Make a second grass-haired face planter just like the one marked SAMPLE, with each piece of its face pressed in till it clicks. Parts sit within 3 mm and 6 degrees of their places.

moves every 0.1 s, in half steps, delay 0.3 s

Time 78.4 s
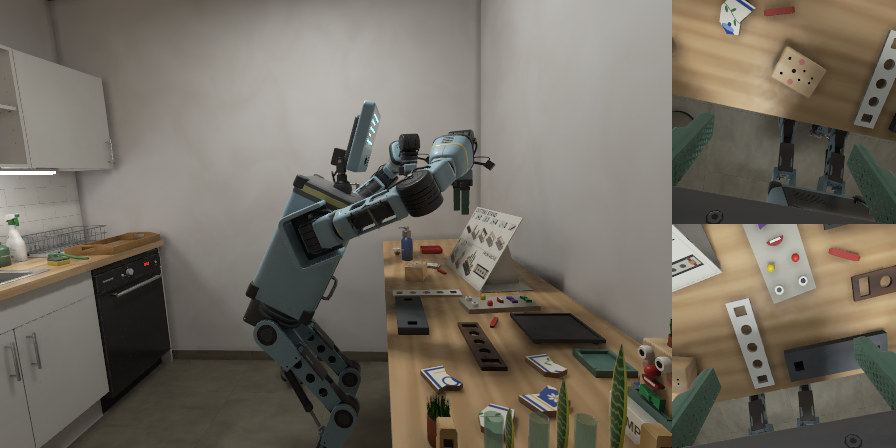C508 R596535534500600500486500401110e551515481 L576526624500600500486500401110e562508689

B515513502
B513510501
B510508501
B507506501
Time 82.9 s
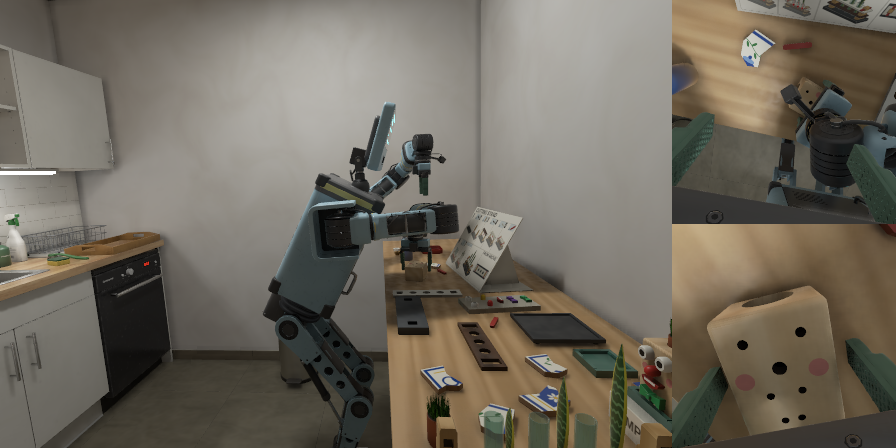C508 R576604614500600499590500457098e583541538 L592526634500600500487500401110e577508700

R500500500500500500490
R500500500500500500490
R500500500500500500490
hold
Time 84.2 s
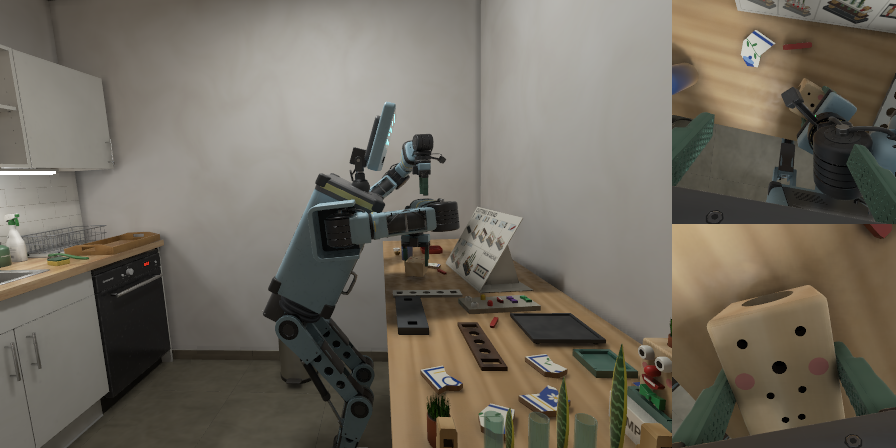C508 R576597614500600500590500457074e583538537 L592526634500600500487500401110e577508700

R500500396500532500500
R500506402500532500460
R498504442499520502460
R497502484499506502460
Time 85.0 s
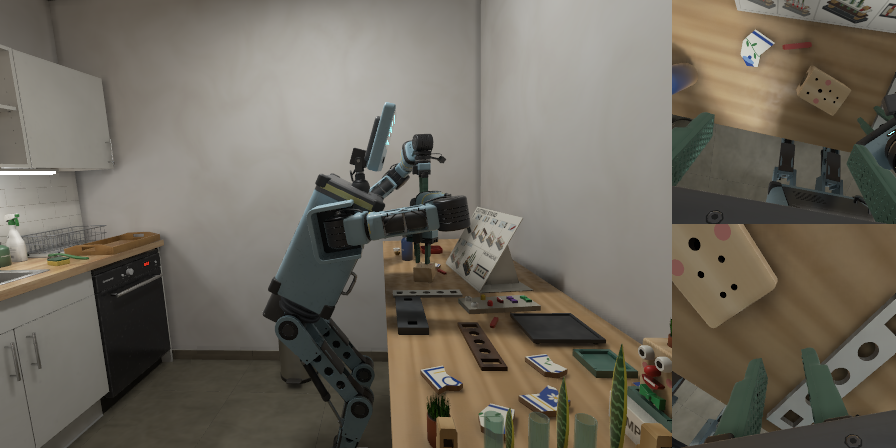C508 R576589586500600500573500431023e580532509 L592526634500600500487500401110e577508700

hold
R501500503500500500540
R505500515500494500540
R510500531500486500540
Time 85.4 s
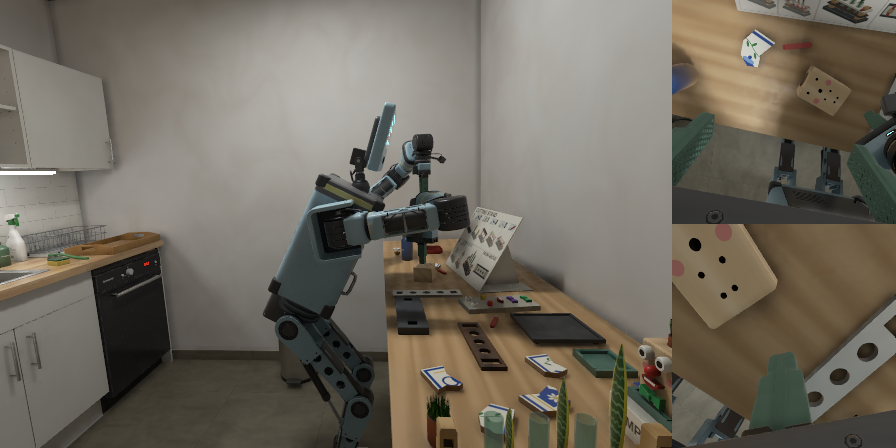C508 R576589586500600500573499431000e580532509 L592526634500600500487500401110e577508700

R513502545500482500540
R516502553500480500540
R518502556500478500540
R518502554500478500535
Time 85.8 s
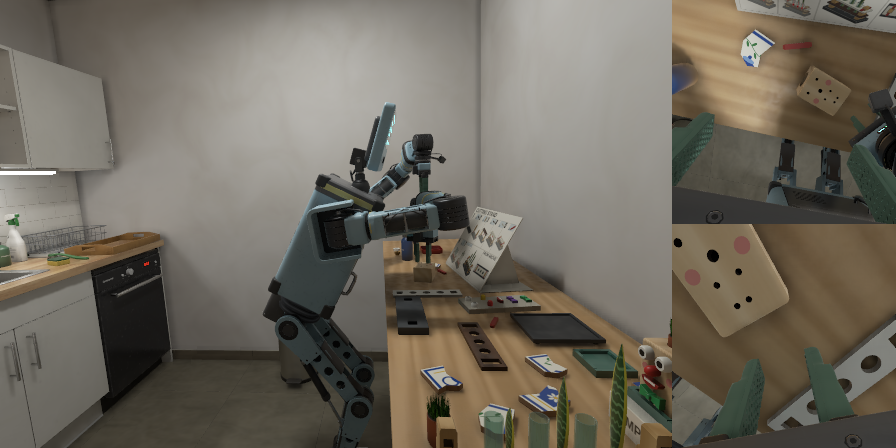C508 R578589591500600500577499437042e581533513 L592526634500600500487500401110e577508700

R516504553500478500500
R515506551500478500500
R511516538500484500500
R508526520503492499500e501508522
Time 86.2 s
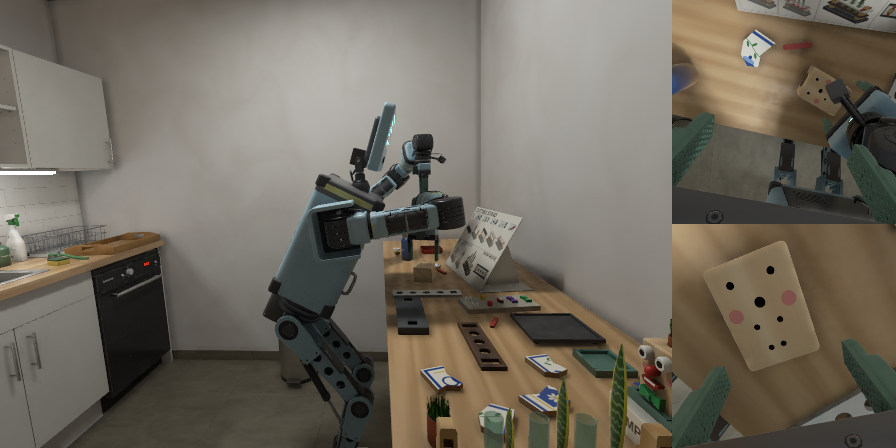C508 R582590603500600499587500450098e582534525 L592526634500600500487500401110e577508700

R504520508
hold
R500500500500500500500
hold
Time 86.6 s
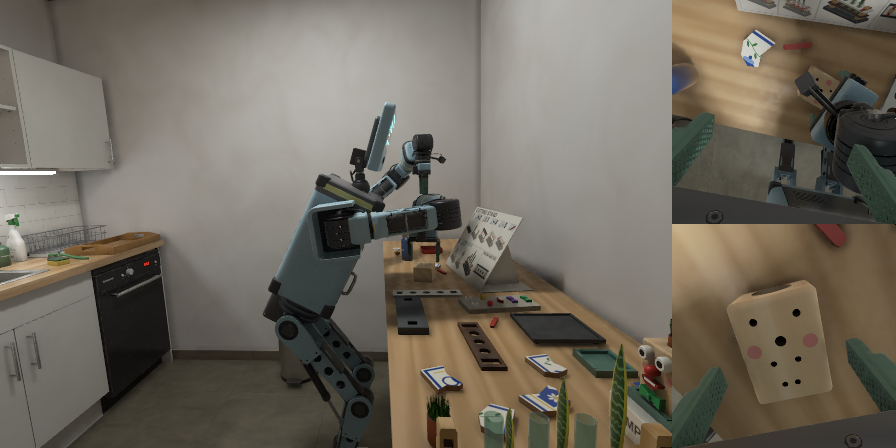C508 R584594610500600500591500459098e583536533 L592526634500600500487500401110e577508700

R500502500
R500512500
R500526500
R500534500
R500538500
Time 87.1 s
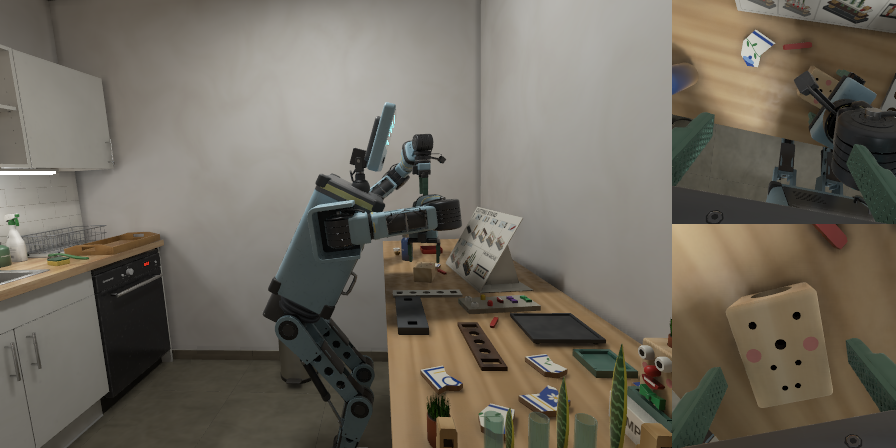C508 R584594610500600500591500459098e583536533 L592526634500600500487500401110e577508700

R500536500
R500532500
R500522500
hold
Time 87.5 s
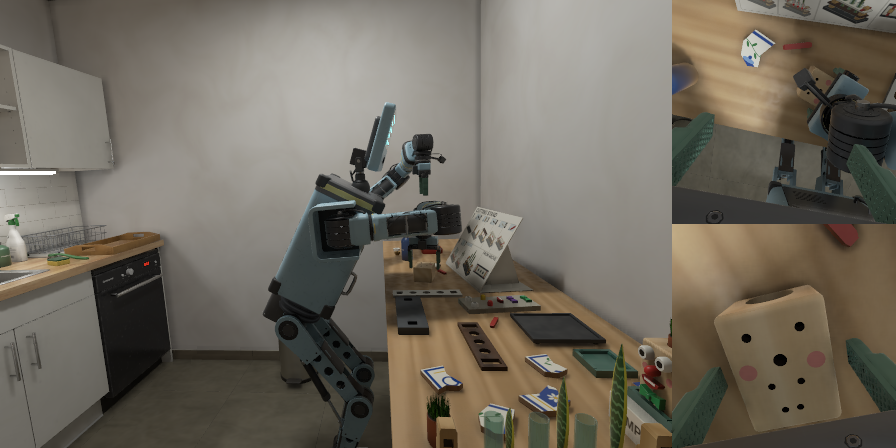C508 R584602610500600500591500459098e583540533 L592526634500600500487500401110e577508700

hold
R500500500498500499460
R500500500498500499460
R500500500500500500460
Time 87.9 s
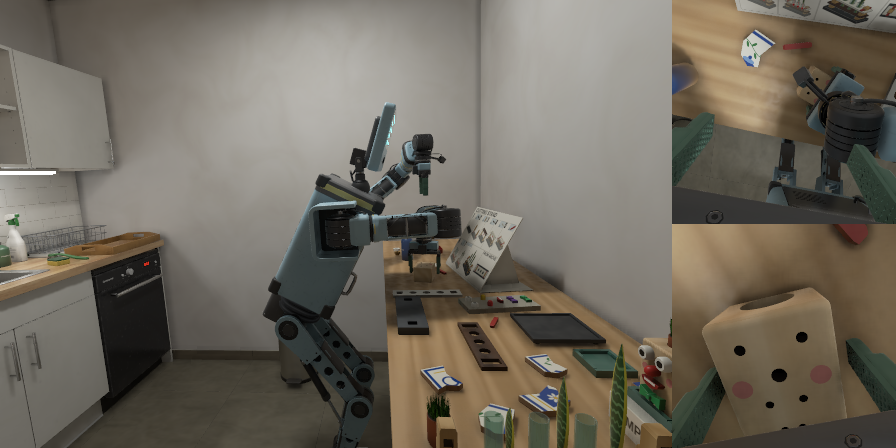C508 R584606610500600500591500459098e583543533 L592526634500600500487500401110e577508700

R500500500500500500460
R500500500500500500490
R500500500500500500490
R500500500500500500490
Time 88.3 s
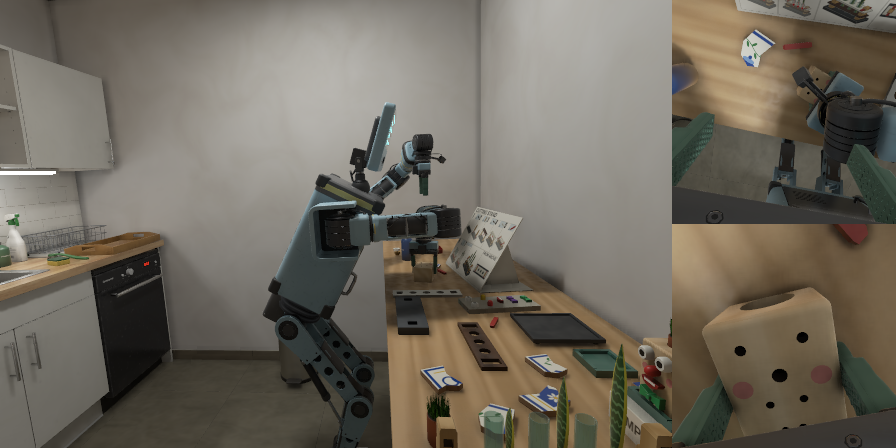C508 R584606610500600500591500459074e583543534 L592526634500600500487500401110e577508700

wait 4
R500472500
R499444497500502500500
R498430476500508500500e498456476
R496432447500518500500
R494456419500528500500
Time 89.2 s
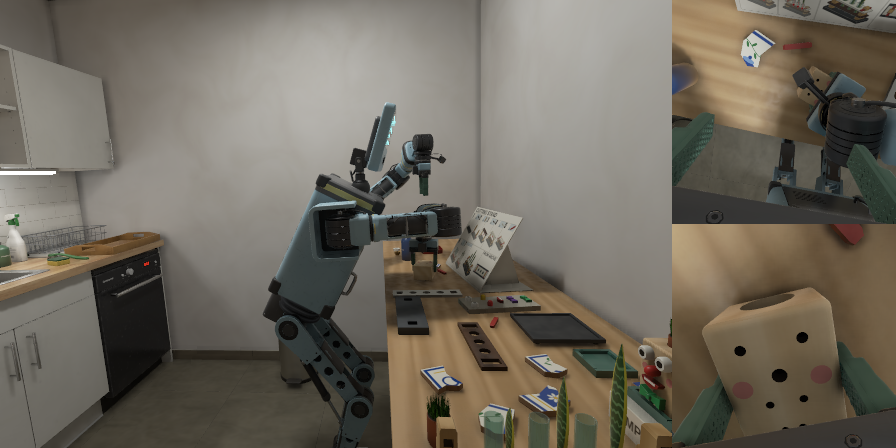C508 R584602610500600500591500459074e583542533 L592526634500600500487500401110e577508700

R491486398499534502500
R491500392499536502500
R492502390500538500500e473496390
R490502390500538500500e464496391
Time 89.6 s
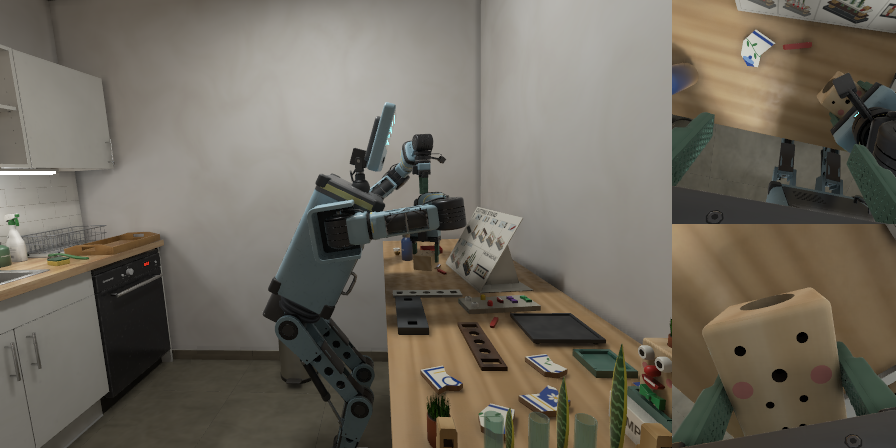C508 R583591597501600500584499445074e582534522 L592526634500600499487499401110e577508700

R489500391500538500500e456498394
R491500392499536502500e449502398
R492500390499536502500e439502400
R492502390498538499500e431504404
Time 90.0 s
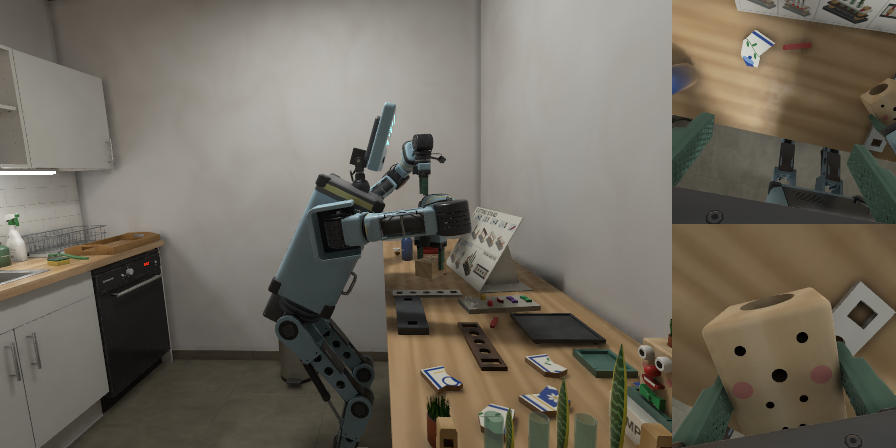C508 R581591572500600500564500424074e576534498 L592526634500600499487499401110e577508700

R492502390498538499500e423502409
R490500390499536502500
R489500391500536500500
R489502391500538500500
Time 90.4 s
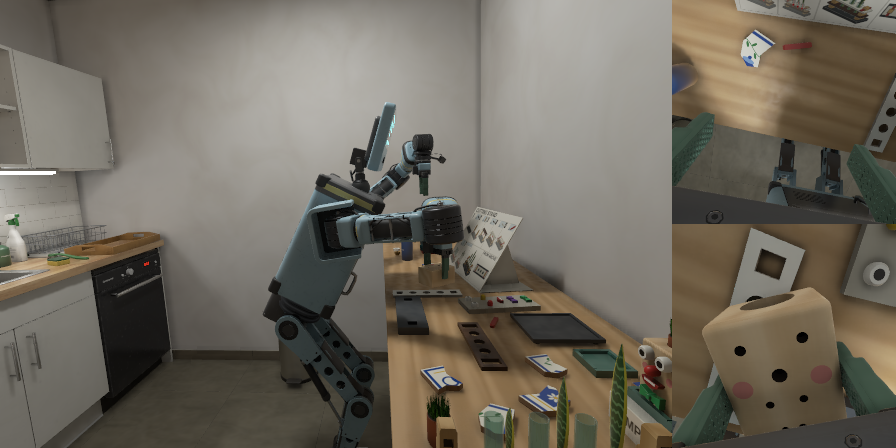C508 R579592548500600500540500408074e563535476 L592526634500600500487500401110e577508700

R491502392499538502500
R492510395497534501500
R492524407498530499500
R494544442498520499500e446514478
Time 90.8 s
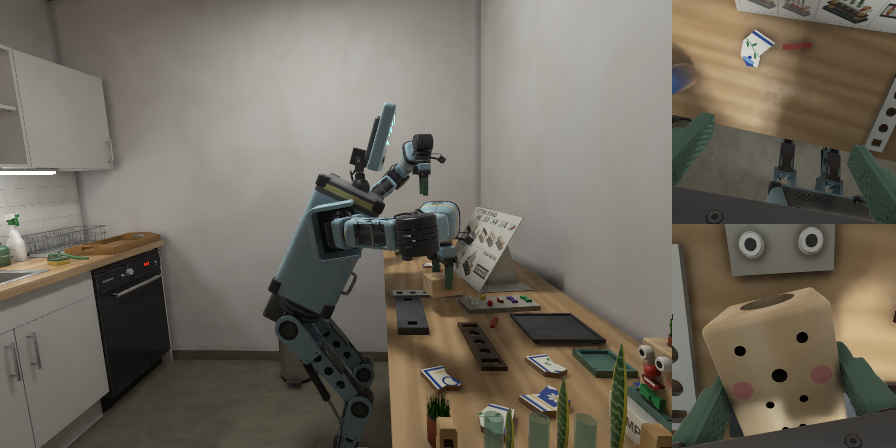C508 R576592521500600500509500400074e537538455 L592526634500600500487500401110e577508700

R497556480
R501548498
R502532501
R500516500
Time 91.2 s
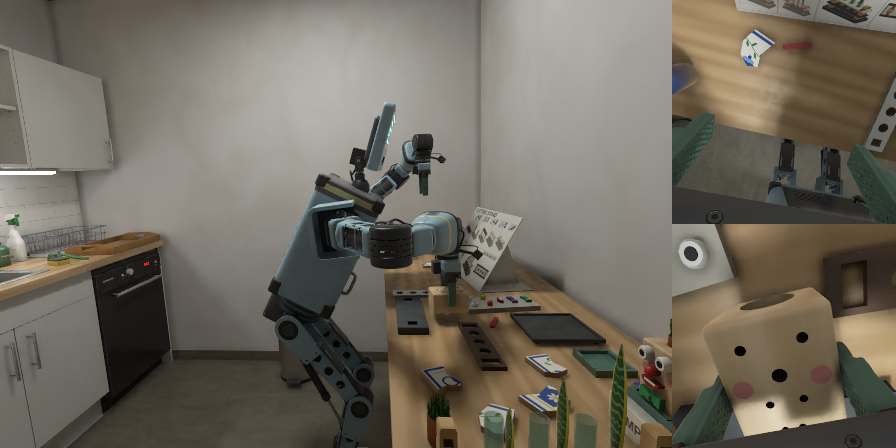C508 R575600508500600499494499400074e525541450 L592526634500600500487500401110e577508700

hold
hold
hold
R499502502500500500520
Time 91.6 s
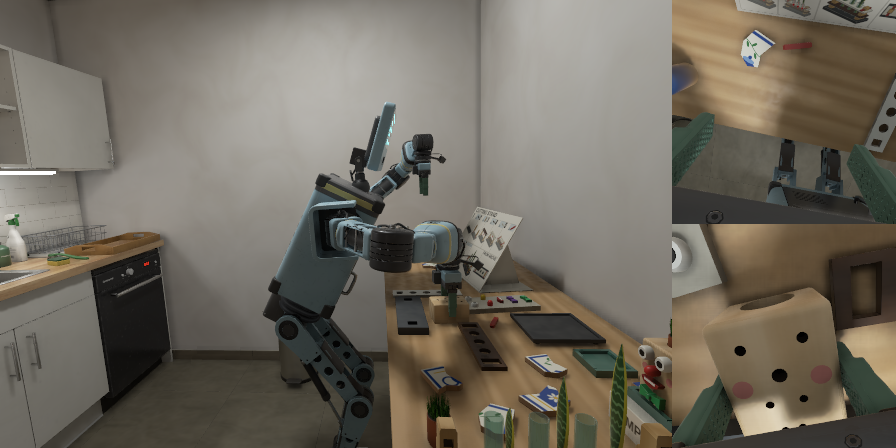C508 R576606508500600500494500400074e525544450 L592526634500600500487500401110e577508700

hold
R500502500
hold
R500486500
R500460500
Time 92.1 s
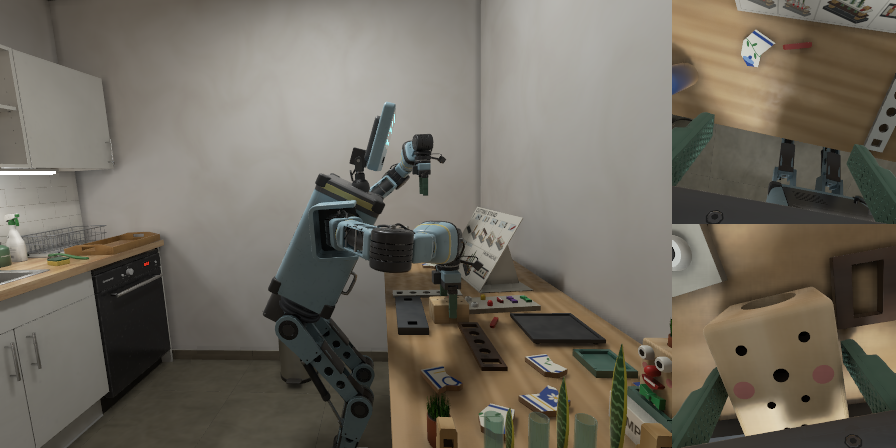C508 R575606508500600500494500400094e525544450 L592526634500600500487500401110e577508700

R505436504500500500460
R512420513500500500460
R532432533500498500460e547470517
R558466556500496500464e582474537
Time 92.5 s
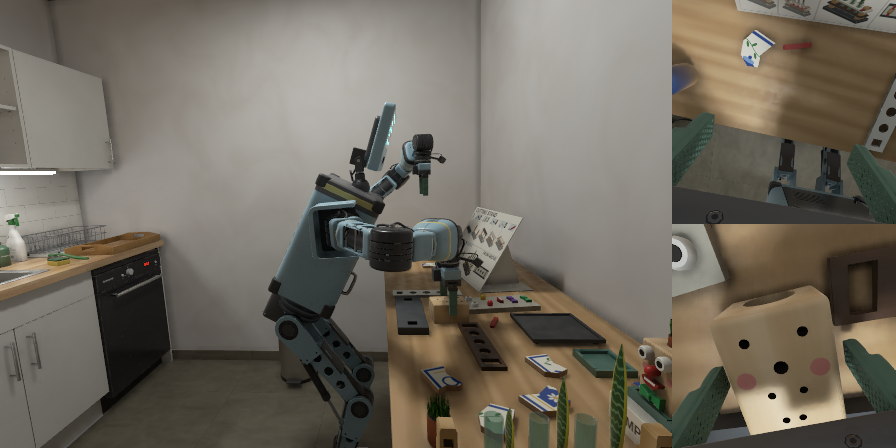C508 R575600508500600500494500400092e525541450 L592526634500600500487500401110e577508700

R573488572500496500500e597478549
R578494578500496500500
R572508571500496500500
R561532561500496500500
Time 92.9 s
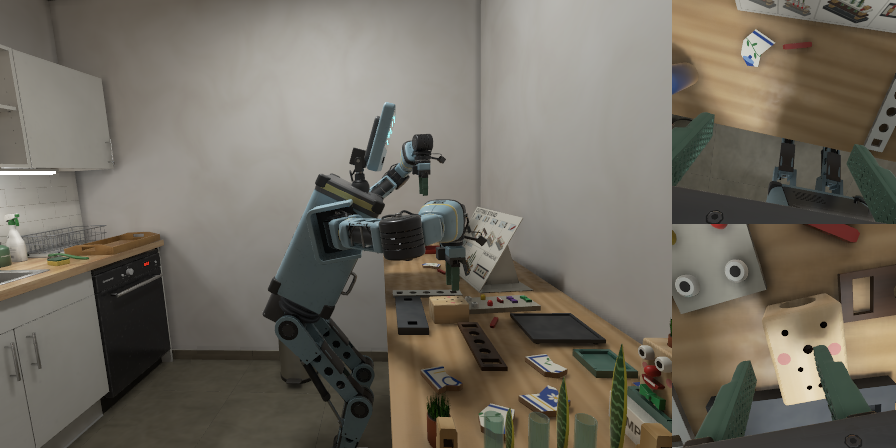C508 R582589515500600499495499400041e535537454 L592526634500600500487500401110e577508700

R542548541
R519556518501498498500
R504546501
hold
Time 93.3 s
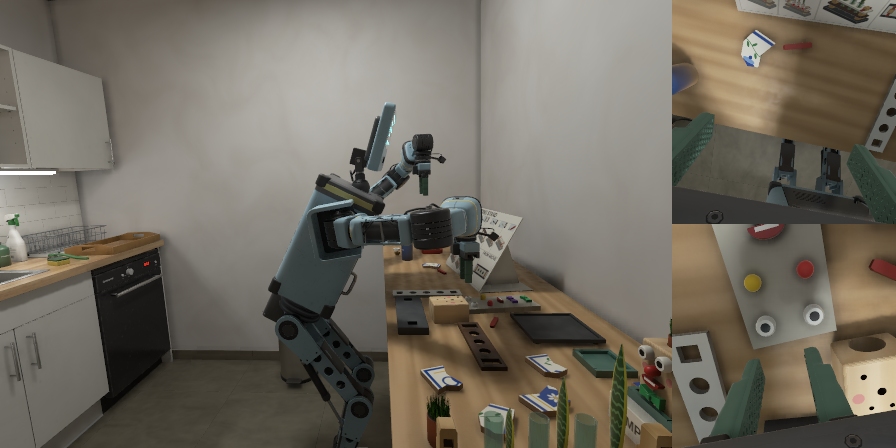C508 R598591530499600499498499400034e555536467 L592526634500600500487500401110e577508700

R499504497
hold
R500500500
R500508500
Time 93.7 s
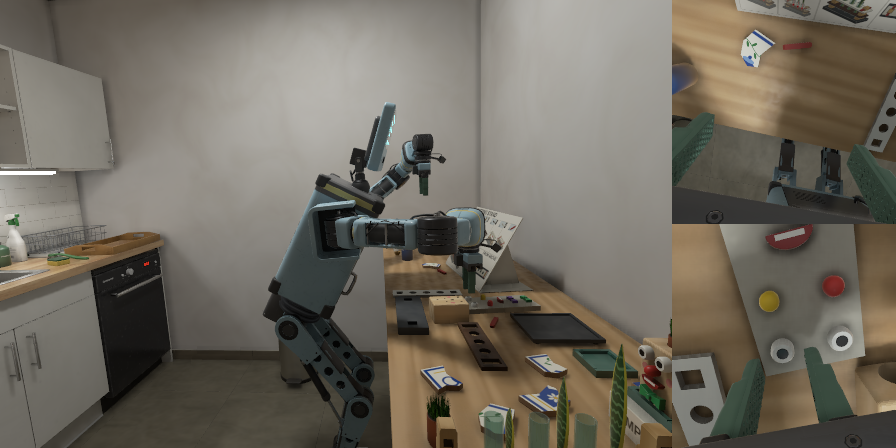C508 R600600533500600500499500400034e557540469 L592526634500600500487500401110e577508700

R497522501
R497534501e503508503
R499536502
R500524500
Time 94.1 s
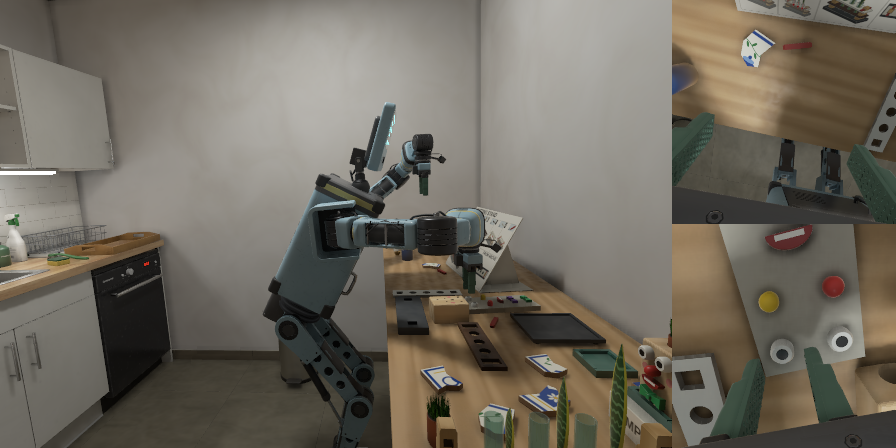C508 R600601533500600500499500400034e557541469 L592526634500600500487500401110e577508700

R498512499
hold
hold
R500500500500500500466
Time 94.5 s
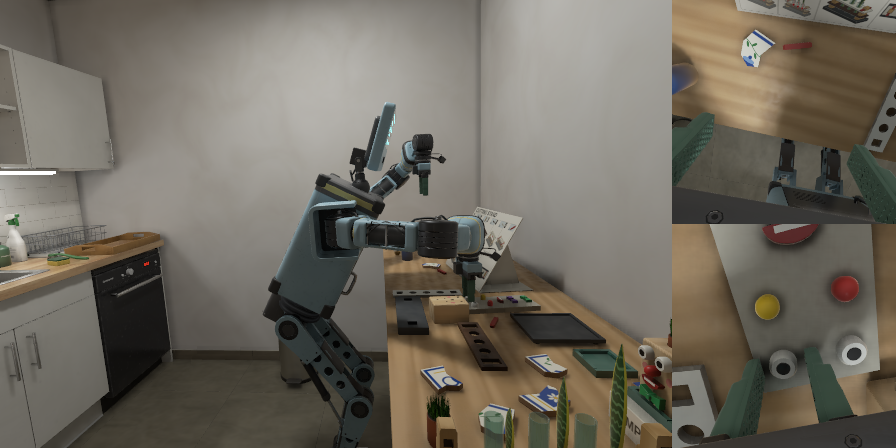C508 R600607533500600500499500400034e558543469 L592526634500600500487500401110e577508700

hold
hold
hold
hold
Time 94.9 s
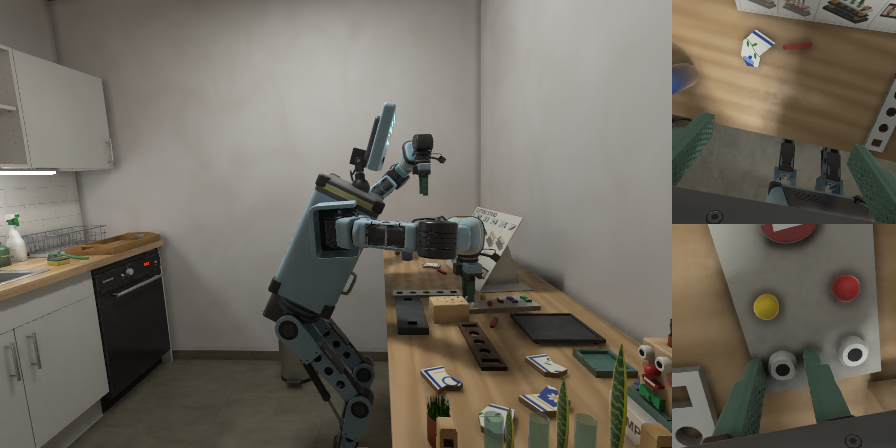C508 R600608533500600500499500400024e558543469 L592526634500600500487500401110e577508700

hold
R500476500
R498452499
R491432490
R481424476502502501500
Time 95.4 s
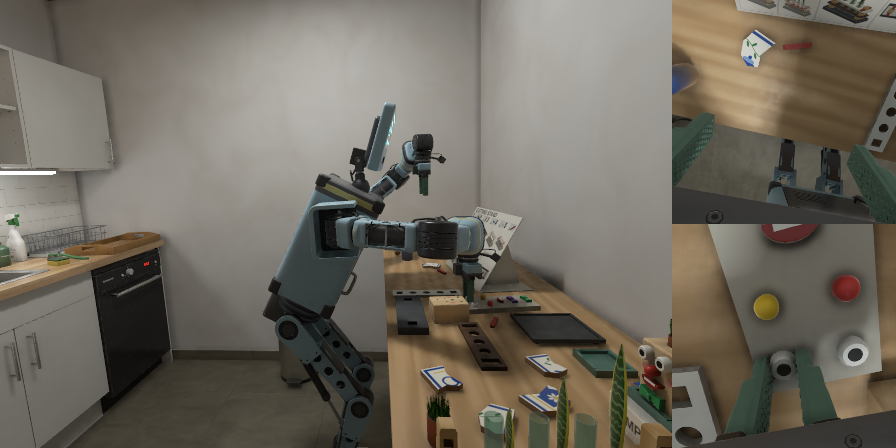C508 R600607533500600500499500400020e557543469 L592526634500600500487500401110e577508700

R464438454502504501500
R450462434499504502500e435480452
R444484426499504502500
R447498431500506500500
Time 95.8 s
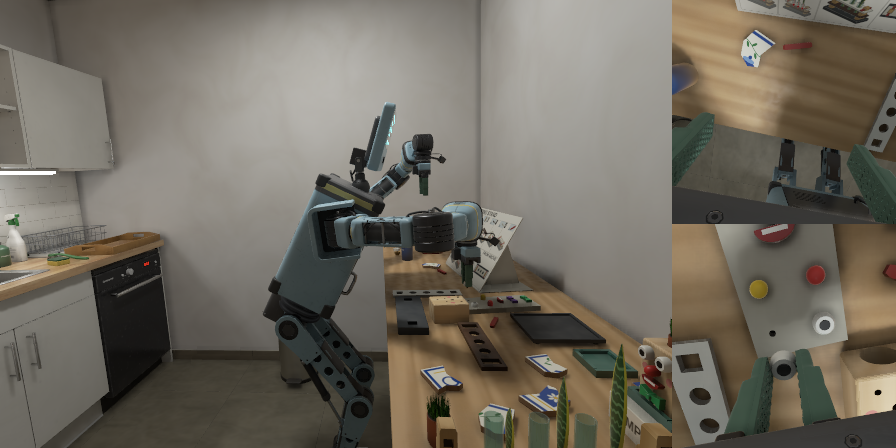C508 R597592529501600500498500400020e554538466 L592526634500600499487499401110e577508700

R461514451
R478526473
R491520490
hold
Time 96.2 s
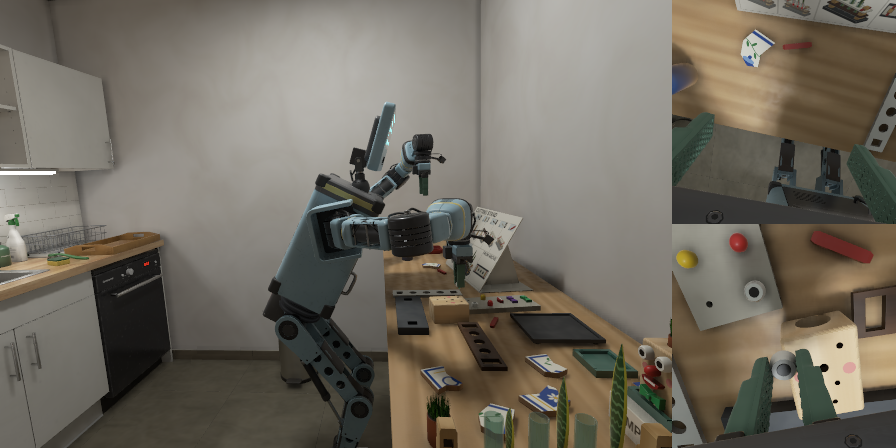C508 R585590514501600500494500400020e538537455 L592526634500600500487500401110e577508700

R502500501
hold
hold
hold
R501506498
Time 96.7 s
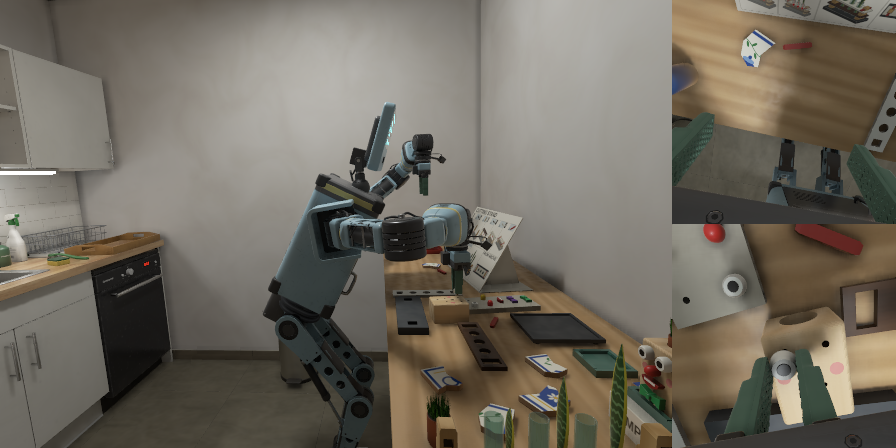C508 R584593512500600500494500400020e533538453 L592526634500600500487500401110e577508700

R501512496
R501516498
R500514500
R500508500
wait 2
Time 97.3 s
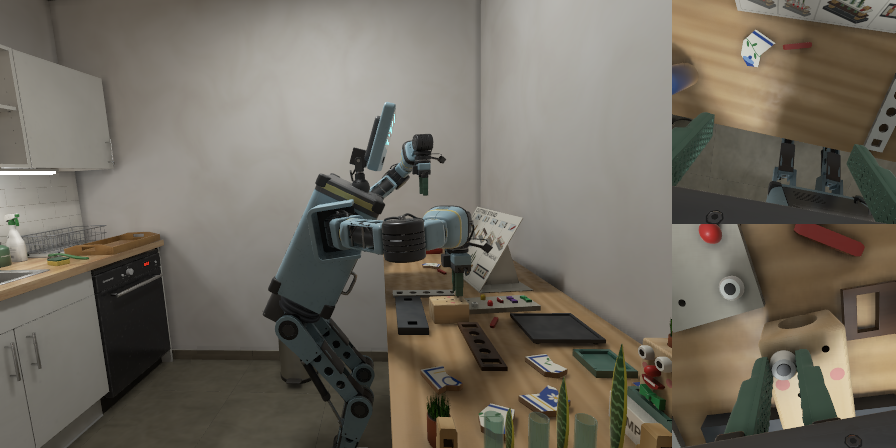C508 R584595512500600500494500400020e533539453 L592526634500600500487500401110e577508700

R500506500499502502510
R500506500499502502506
R500504500500500500500
R500500500
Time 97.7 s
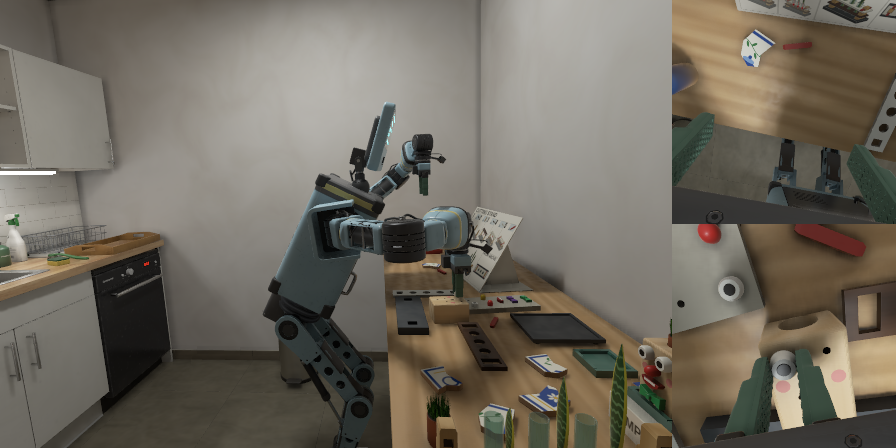C508 R584595512500600500494500400021e533540453 L592526634500600500487500401110e577508700

R500486500
R502464501
R522460510500498500507
R555476529500494500500
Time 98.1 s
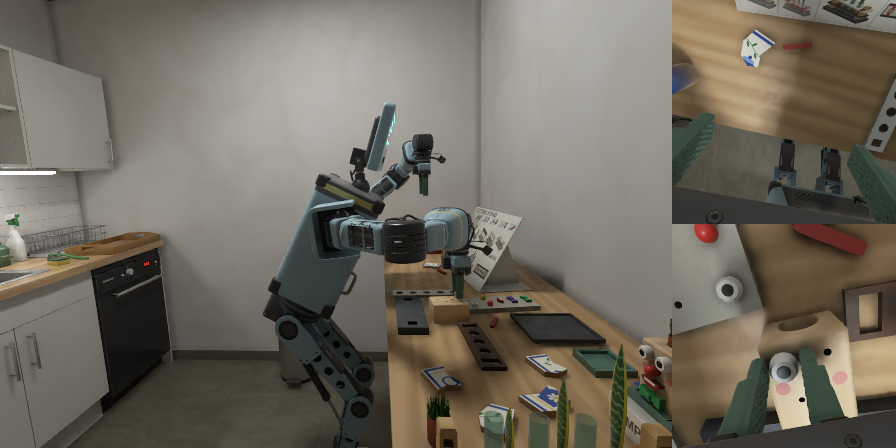C508 R584596512500600500494500400026e534540453 L592526634500600500487500401110e577508700

R573504538500494500500e569490538
R567538533500494500500
R545556521
R520556510500498500500
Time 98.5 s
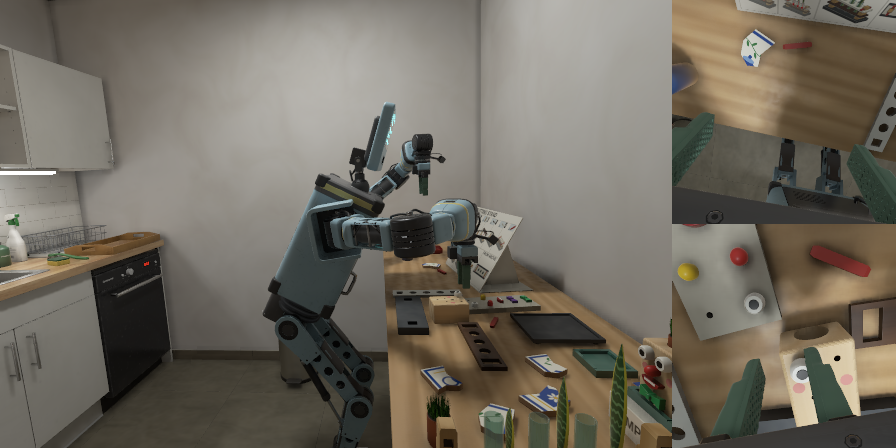C508 R592590516500600500496500400033e539537456 L592526634500600500487500401110e577508700

R504540501
R501518498
R500504500
hold
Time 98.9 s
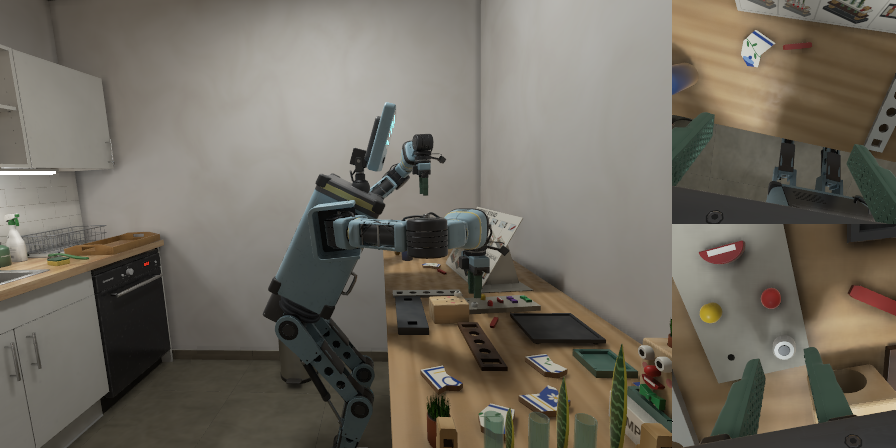C508 R600600520499600500499500400033e549540462 L592526634500600500487500401110e577508700

hold
R500512500
R500524500
R500528500
R500524500
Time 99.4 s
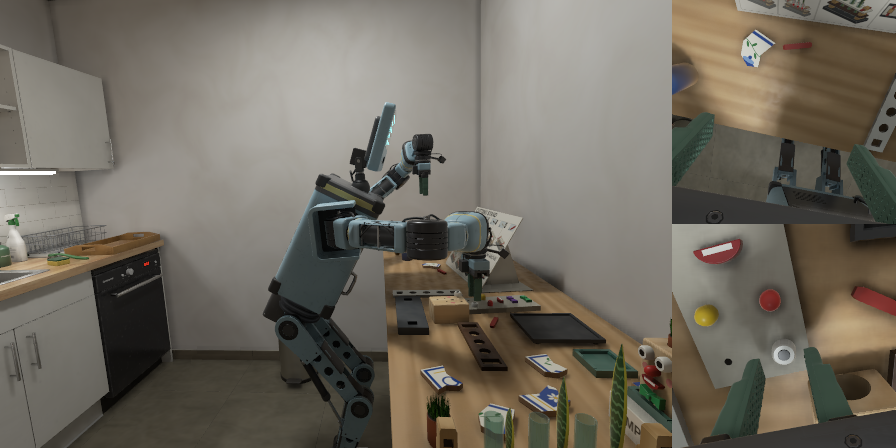C508 R600602520500600500499500400033e549541462 L592526634500600500487500401110e577508700

R500514500
hold
hold
R500500500500500500466
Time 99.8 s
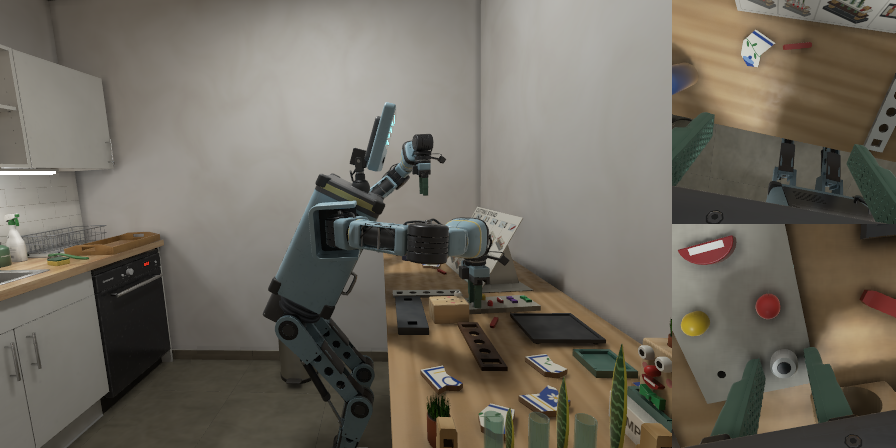C508 R600607520500600500499500400033e549544462 L592526634500600500487500401110e577508700

hold
hold
hold
hold
hold
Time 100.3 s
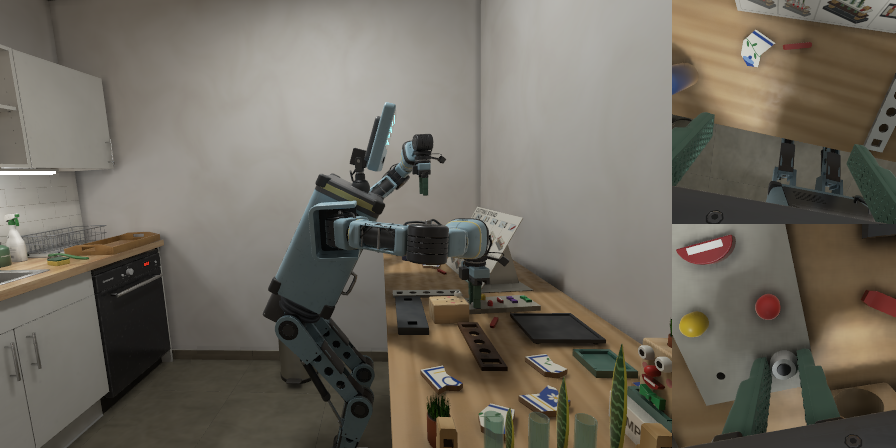C508 R600607520500600500499500400021e549544462 L592526634500600500487500401110e577508700

R500478500
R498452499e495476496
R492426493e486466491
R482416480500502500500e477464487
R463430463500504500500e453472472
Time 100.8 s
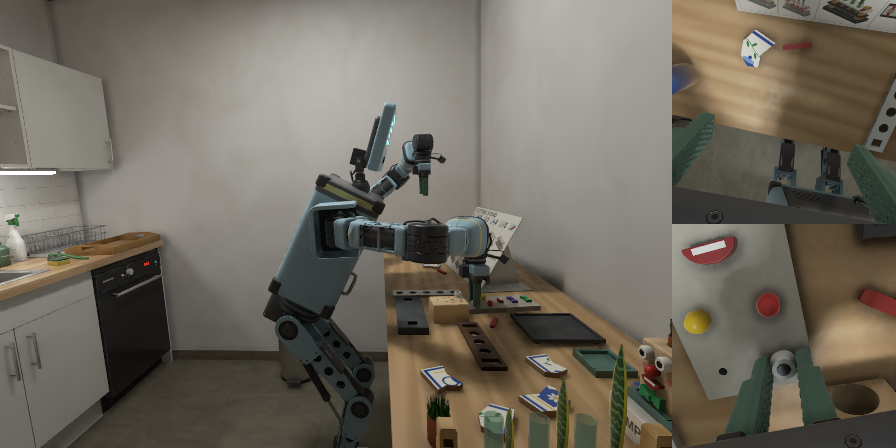C508 R600604520500600500499500400020e549543462 L592526634500600500487500401110e577508700

R446456446500504500500
R438484436501506503500
R441504440501506503500
R462524460499504502500
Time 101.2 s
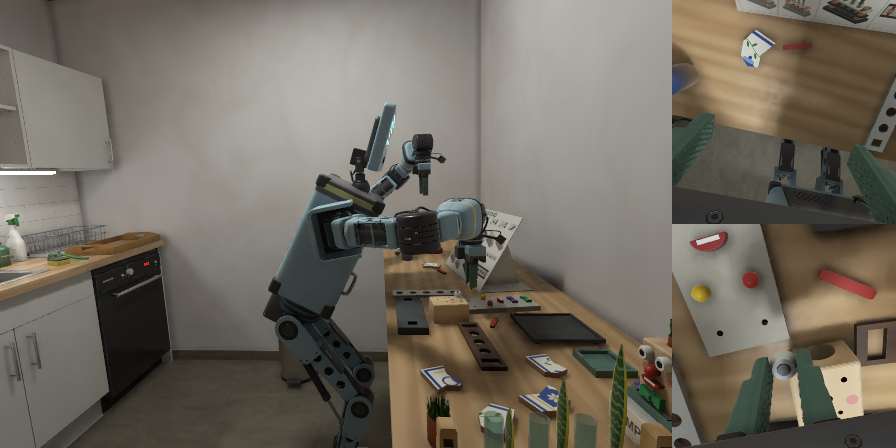C508 R594589514501600500497500400020e543536458 L592526634500600499487499401110e577508700

R484534481
R496526494
hold
hold
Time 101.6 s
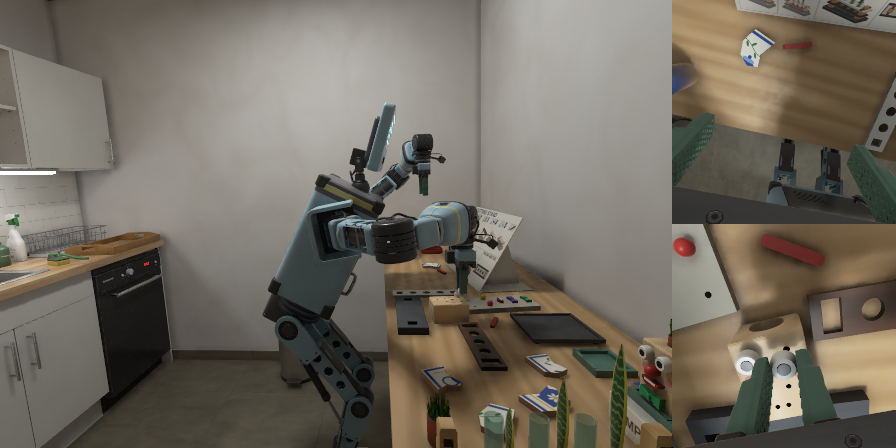C508 R584591503500600500493500400020e527539451 L592526634500600500487500401110e577508700

hold
R502504501
R501512503
R499514502
R500512500
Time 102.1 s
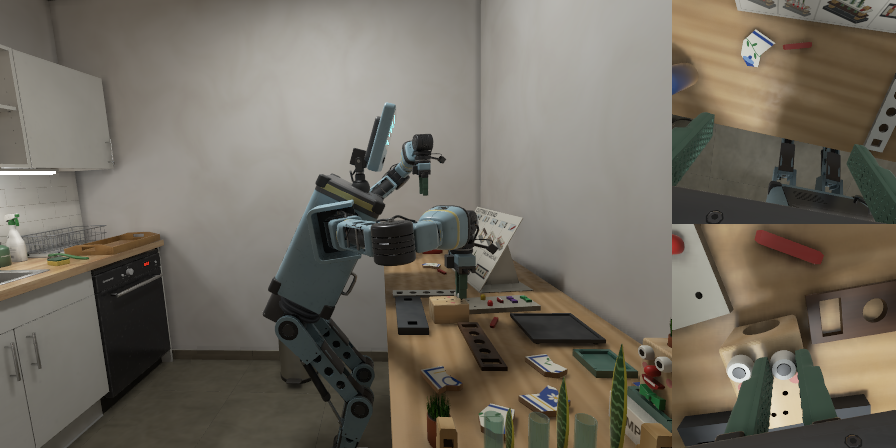C508 R583593502499600500493500400020e527540451 L592526634500600500487500401110e577508700

R500510500
hold
hold
R500506500500500500510
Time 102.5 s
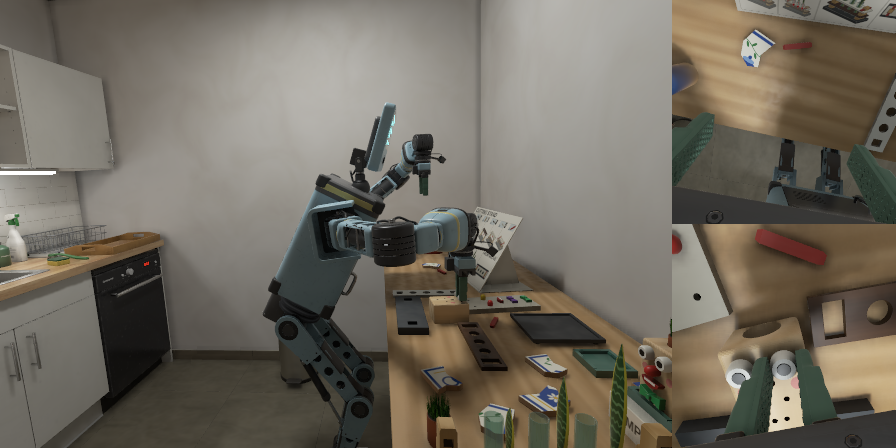C508 R583595503500600500494500400020e527540451 L592526634500600500487500401110e577508700

R500506500500500500506
hold
R500500500
R500494500
